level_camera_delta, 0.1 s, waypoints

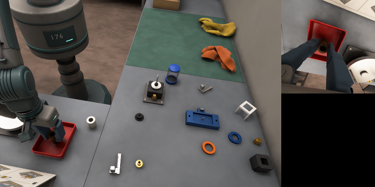R -268 550 267, 0 100 0, -99 0 15, 29. Camera 1390, 5 77 64, 100 -6 0

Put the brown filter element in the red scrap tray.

R500500500500500500518
